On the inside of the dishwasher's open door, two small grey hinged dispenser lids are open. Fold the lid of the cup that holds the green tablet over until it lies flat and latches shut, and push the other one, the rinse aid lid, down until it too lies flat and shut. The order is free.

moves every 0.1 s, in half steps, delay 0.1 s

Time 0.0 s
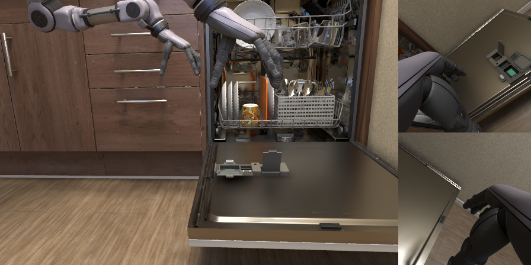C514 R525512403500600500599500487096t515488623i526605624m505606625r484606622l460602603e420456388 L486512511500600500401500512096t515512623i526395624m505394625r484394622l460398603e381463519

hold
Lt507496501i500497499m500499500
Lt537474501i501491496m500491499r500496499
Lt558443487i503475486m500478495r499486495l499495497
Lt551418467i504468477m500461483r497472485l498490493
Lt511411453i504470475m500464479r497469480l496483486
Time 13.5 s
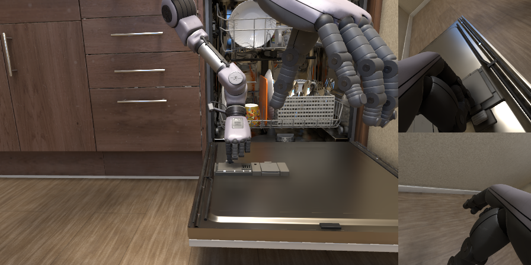C514 R536512333500600500567500425096t515488623i526605624m505606625r484606622l460602603e447456390 L525579478500600508508492599000t521457581i520461621m505457575r489460566l473462559e488463519

L501472511i501488504
L506444495504498499500i501491503
L513422477509496498500i500499500
L521414463513494498500i500501500
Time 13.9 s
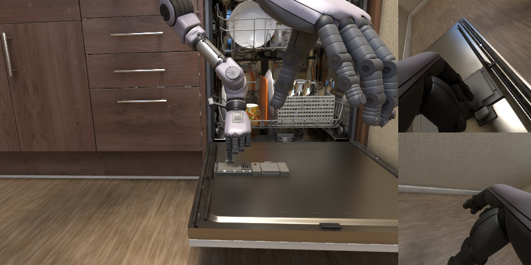C514 R537512334500600500567500425096t515488623i526605624m505606625r484606622l460602603e447456390 L526573479501600509508490599000t521456581i521449626m505457575r489460566l473462559e485461524

L529416457514492496500i500505499
L538422457514490496500i500502500
L538436463511490497500i500503499
L526462476
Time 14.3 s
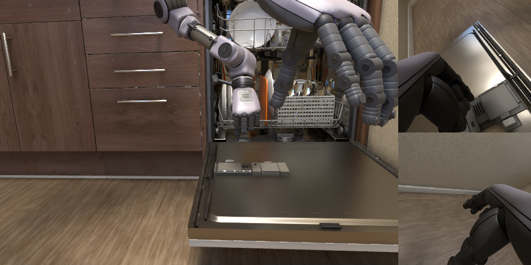C514 R537512334500600500567500425096t515488623i526605624m505606625r484606622l460602603e447456390 L532555471502598519502481598000t521456581i521451625m505457575r489460566l473462559e480459527

L509486490502498499500
hold
hold
hold
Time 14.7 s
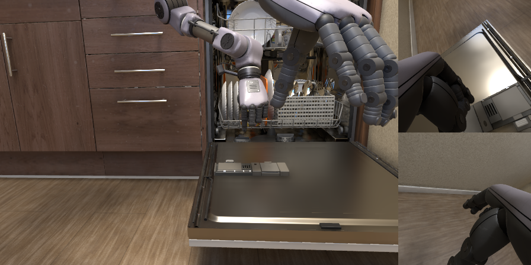C514 R537512334500600500567500425096t515488623i526605624m505606625r484606622l460602603e447456390 L535550468503598522500478598000t521456580i520454624m505457575r489460566l473462559e481460526

hold
hold
hold
hold
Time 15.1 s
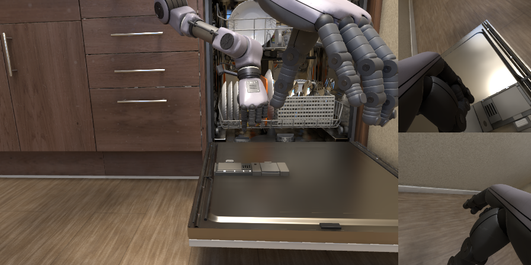C514 R537512334500600500567500425096t515488623i526605624m505606625r484606622l460602603e447456390 L535550468503598522500478598000t521456580i520454624m505457575r489460566l473462559e481460526

L501500498t500500501i500496501
L501500498t499500513i501483504m500499508r500501503l500501501
Lt497515536i503462505m500492529r500499522l501503512
Lt494543542i505451502m500465546r499475549l499492536
Lt495554528i504455497m500445540r496448551l493461547
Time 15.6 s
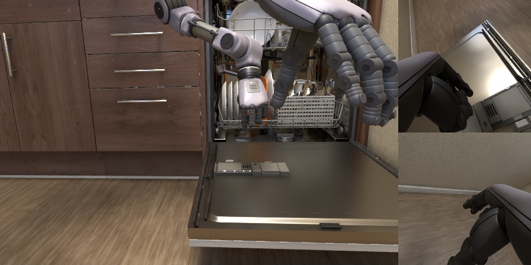C514 R537512334500600500567500425096t515488623i526605624m505606625r484606622l460602603e447456390 L535550468503598522500478598003t519461605i522432629m505454594r489462580l474465567e481460526

Lm500451520r495436531l488441533
Li501487496m500472504r497460508l489445508
Lt500506498m500485499r498483499
Lt500503499m500492500r499492498l497488495
